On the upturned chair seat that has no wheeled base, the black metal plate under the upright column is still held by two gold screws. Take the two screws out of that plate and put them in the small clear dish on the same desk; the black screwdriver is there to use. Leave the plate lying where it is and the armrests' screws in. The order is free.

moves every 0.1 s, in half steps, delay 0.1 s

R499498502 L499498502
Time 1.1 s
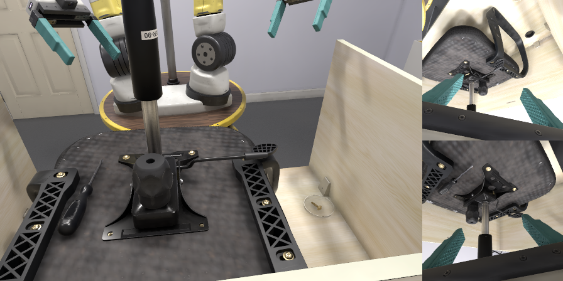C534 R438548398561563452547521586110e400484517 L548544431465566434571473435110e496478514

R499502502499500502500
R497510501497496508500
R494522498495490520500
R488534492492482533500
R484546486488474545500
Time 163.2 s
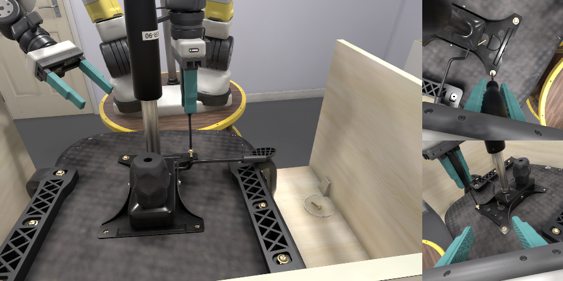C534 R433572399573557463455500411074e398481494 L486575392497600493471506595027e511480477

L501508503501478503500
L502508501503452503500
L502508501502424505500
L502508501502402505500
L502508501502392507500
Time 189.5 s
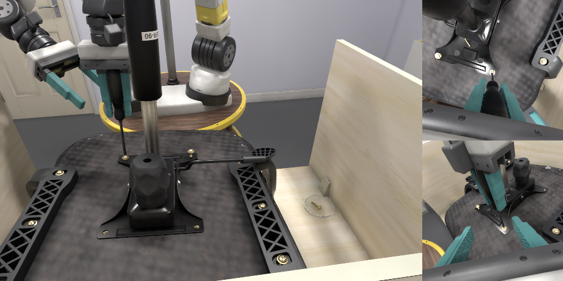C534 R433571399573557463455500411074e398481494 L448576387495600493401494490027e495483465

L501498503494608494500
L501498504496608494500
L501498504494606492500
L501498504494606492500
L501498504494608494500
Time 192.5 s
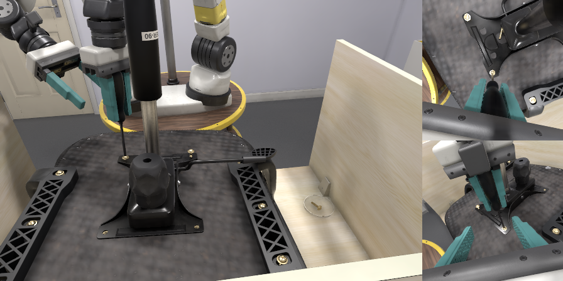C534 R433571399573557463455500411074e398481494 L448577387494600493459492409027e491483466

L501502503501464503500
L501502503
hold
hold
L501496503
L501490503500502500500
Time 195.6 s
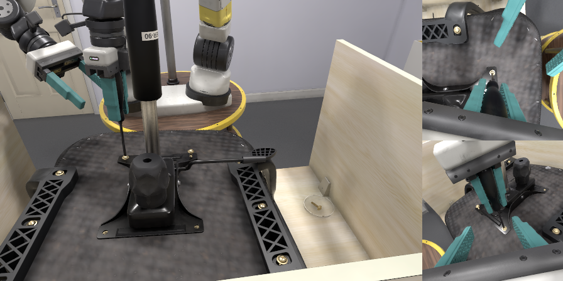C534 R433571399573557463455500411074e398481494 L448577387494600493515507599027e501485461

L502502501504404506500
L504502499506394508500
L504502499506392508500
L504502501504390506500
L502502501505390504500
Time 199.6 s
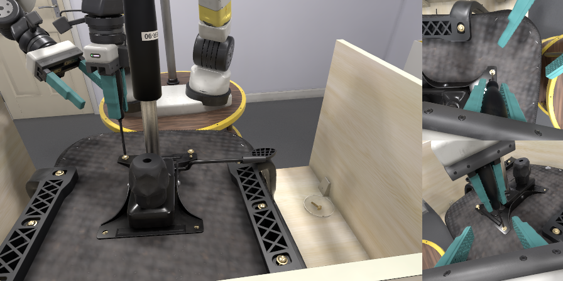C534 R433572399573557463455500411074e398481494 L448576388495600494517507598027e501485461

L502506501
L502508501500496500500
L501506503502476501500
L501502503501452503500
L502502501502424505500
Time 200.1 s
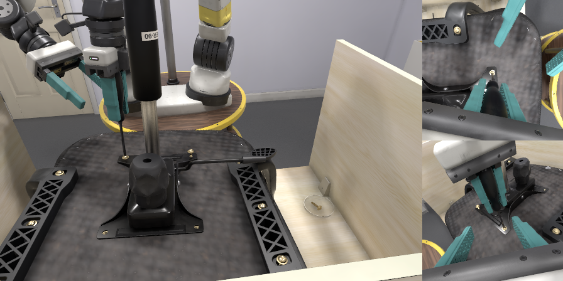C534 R433571399573557463455500411074e398481494 L448577387495600493516507598027e500485461

L502502501504402506500
L503502499506394506500
L504502499506392508500
L504502501504390508500
L504502501504390506500
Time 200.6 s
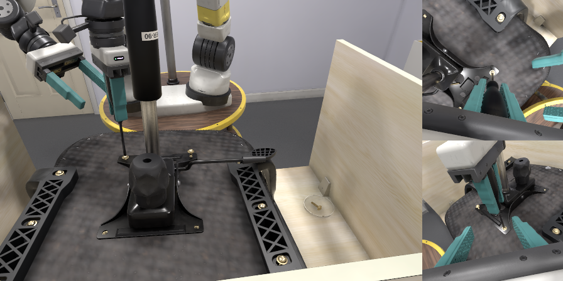C534 R433572399573557463455500411074e398481494 L448577387494600494436501576027e497484463

L502502501506390506500
L504502501506390506500
L504502501504392506500
L503502503504392506500
L503502503504392506500
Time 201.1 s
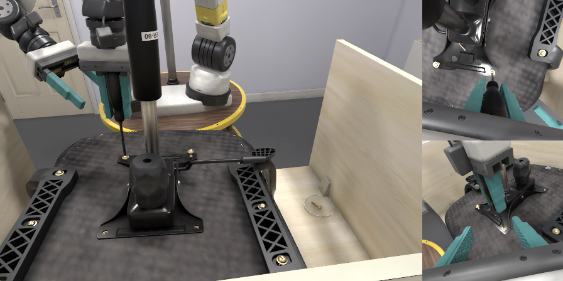C534 R433572399573557463455500411074e398481494 L448577387494600493401494486027e494484465

L501502503506390506500
L501502503506390508500
L501502503504396508500
L501502503504414506500
L501502503502436505500
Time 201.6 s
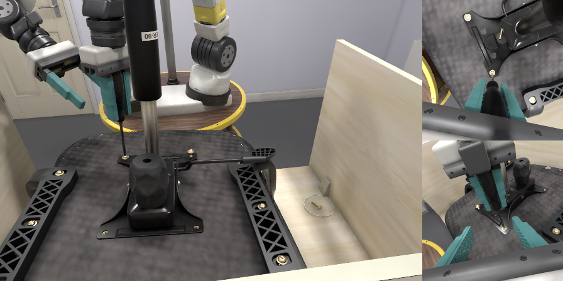C534 R433571399573557463455500411074e398481494 L448577387495600493459492409027e490483467

L501502503501464503500
hold
hold
L501496504
L501490504498502499500
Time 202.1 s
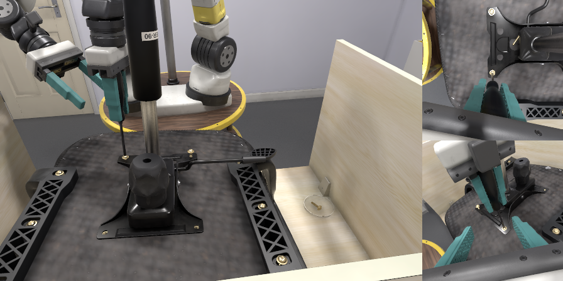C534 R433571399573557463455500411074e398481494 L448577387495600494487493401027e489483467

L501490503498522499500
L501494503497548497500
L502496501496574494500
L502496501496594494500
L502498501496604494500
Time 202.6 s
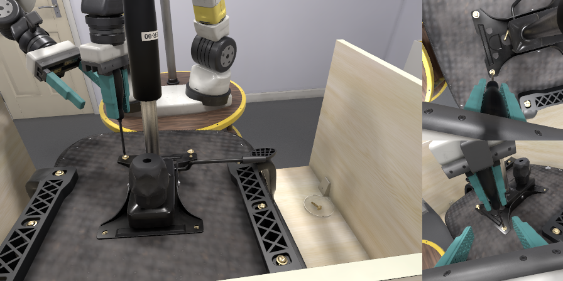C534 R433572399573557463455500411074e398481494 L448576387495600493455491411027e491483467

L504498501494606494500
L501498503494606494500
L501498503494606494500
L501498503494608492500
L501498503494608492500
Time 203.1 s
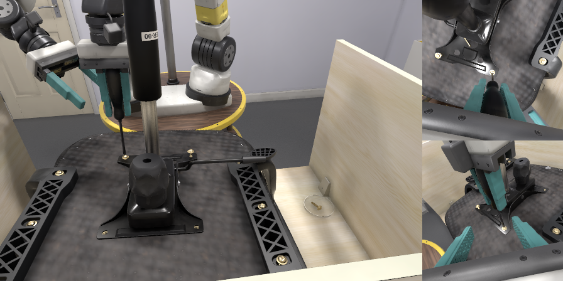C534 R433571399573557463455500411074e398481494 L448576387494600493401494489027e495483465

L501498503494606492500
L501498504494606494500
L501498504494608494500
L501498504494608492500
L501498504494606492500e505502493
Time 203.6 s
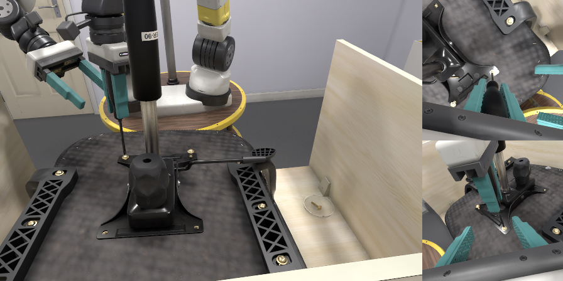C534 R433571399573557463455500411074e398481494 L448576387495600493438502579027e498484463

L501498504496602494500
L501498504496584494500
L503500503495562496500
L501500503498534499500
L501500503500512500500
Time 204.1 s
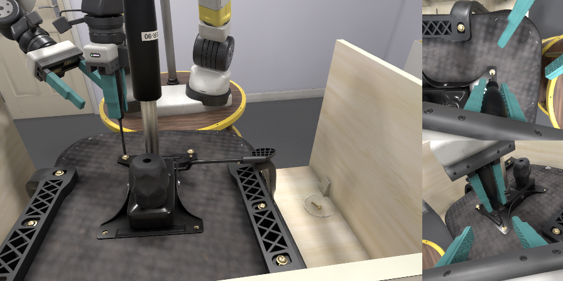C534 R433572399573557463455500411074e398481494 L448576388495600493520508598027e501485462

L501506503
L501508503500496500500
L502506501501476503500
L502502501503452503500
L502502501503424503500
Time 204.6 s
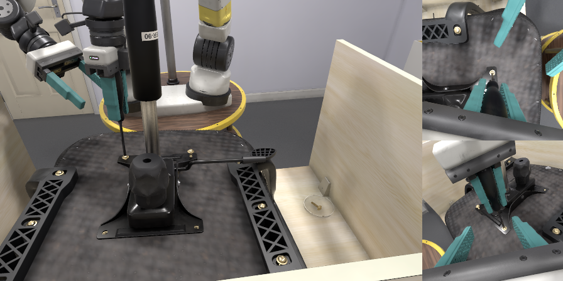C534 R433571399573557463455500411074e398481494 L448577387494600493515508599027e500485461

L502502501504404506500
L504502501504394508500
L504502501506390506500
L502502501506390506500
L502502501506392506500
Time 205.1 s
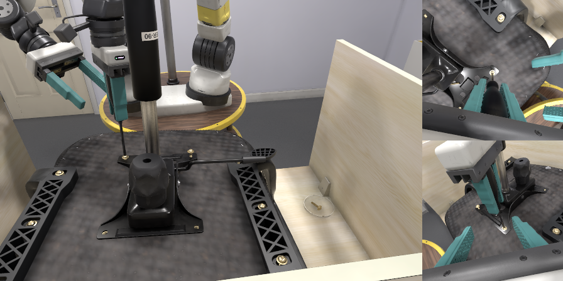C534 R433571399573557463455500411074e398481494 L448577387494600493435501576027e497484463

L504502501504392506500
L504502501504390506500
L504502501506390506500
L504502501506392506500
L503502503504392506500
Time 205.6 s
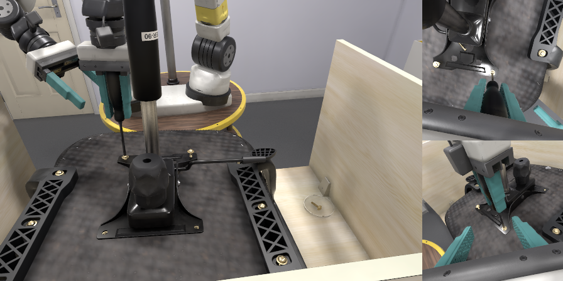C534 R433571399573557463455500411074e398481494 L448577387494600494403493476027e493484465

L503502503504392506500
L501502503504392506500
L501502503506396506500
L501502504504412506500
L501502504502436505500
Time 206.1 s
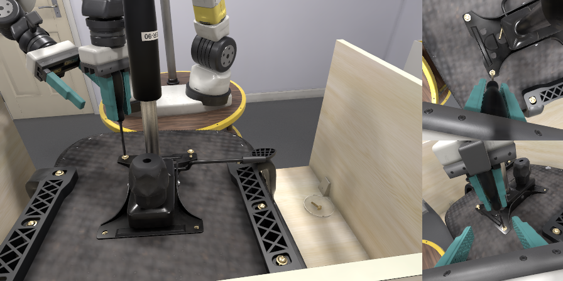C534 R433571399573557463455500411074e398481494 L448577387495600494458492409027e490483467

L501502504501464503500
hold
L501502503
hold
hold
L501496503
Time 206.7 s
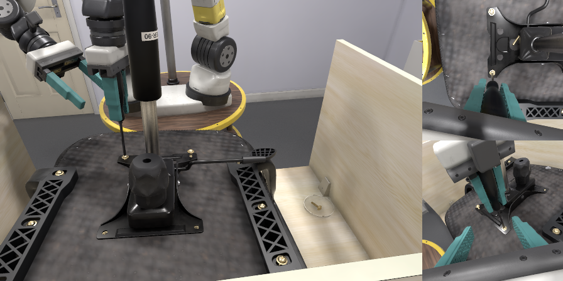C534 R433572399573557463455500411074e398481494 L448577387495600493488493401027e489483468

L501490503500504500500
L501490503498522499500
L501494503497546497500
L501496503496574494500
L502496501496596494500
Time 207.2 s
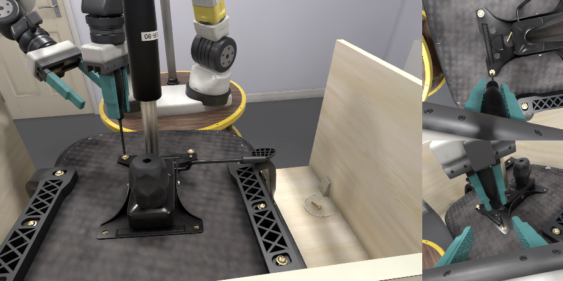C534 R433571399573557463455500411074e398481494 L448576387495600493463492407027e490483468

L502498501496604494500
L501498503494606494500
L501498503494606494500
L501498503494606494500
L501498503494606492500
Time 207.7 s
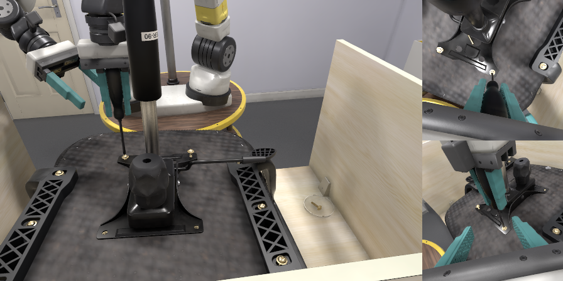C534 R433571399573557463455500411074e398481494 L448575387494600493402493479027e494483466

L501498503494608492500
L501498503494608494500
L501498503494606494500e506502494
L501498504494606494500
L501498504494608492500
